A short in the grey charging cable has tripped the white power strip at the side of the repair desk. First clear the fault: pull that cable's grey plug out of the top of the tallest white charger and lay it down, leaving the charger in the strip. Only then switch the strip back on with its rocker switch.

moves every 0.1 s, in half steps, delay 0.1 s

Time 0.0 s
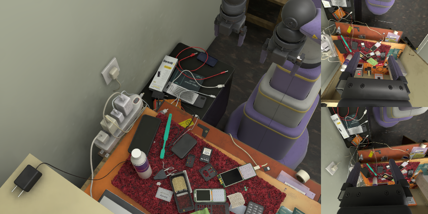C562 R529703415500600500584500445068e534672468 L553676369500600500584500445068e601633341

R503498501 L503498501
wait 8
R503500501 L504500500
R503506501e495506498 L504506500e500514500
R503516501e493514499 L503518501e498530501
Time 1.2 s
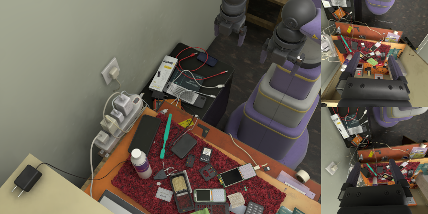C562 R529703415500600500584500445068e534672468 L553676369500600500584500445068e601634341

R503528501e487520500 L503528501e496542502
R503538501e475518503 L503536501e498550501
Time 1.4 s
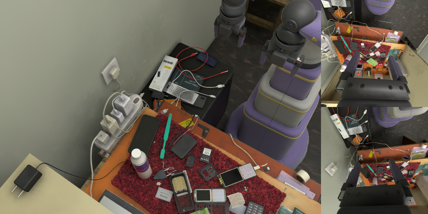C562 R529705415500600500584500445068e534673468 L553678369500600500584500445068e601636341

R503548501e475520503 L503546501e498556501
R503552501502500499500e487530500 L503552501e498558501
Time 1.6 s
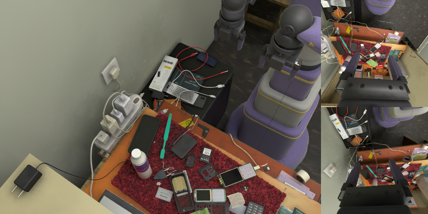C562 R529711415500600500584500445068e530676469 L553684369500600500584500445068e601645341

R503546501e495538498 L505546502e498554501
R503540501e496540497 L505538502e497548499
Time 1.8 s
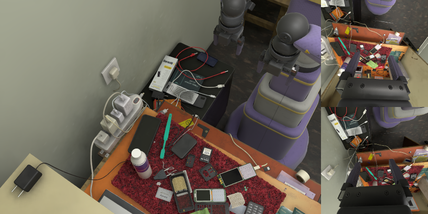C562 R529717415501600501584500445068e530680469 L553690369500600500584500445068e601651341

R504540503502500499500e496542497 L503538501e497546499
R504542503e498542496 L503540501e496548500
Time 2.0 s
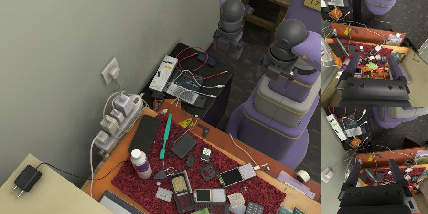C562 R529721415501600501584500445068e530685469 L553694369500600500584500445068e600657341

R503540501e498542496 L503538501e497546499
R503540501502500499500e498542496 L503538501e497546499
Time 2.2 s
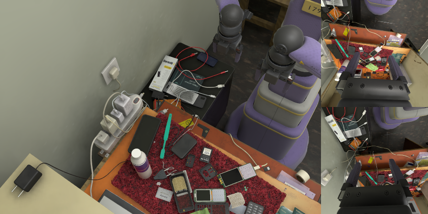C562 R529725415501600502584500445068e530687469 L553698369500600500584500445068e600659341

R504540503e497540495 L503536501e497546499
R504540503502500499500e496540497 L503538501e497546499
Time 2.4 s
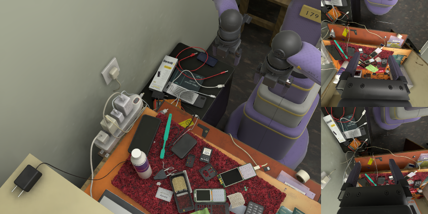C562 R529730415502600502584500445068e530692469 L553702369500600500584500445068e600664341

R504542503e496540495 L503538501e497546499
R503544501502500499500e497542495 L503540501e497550499
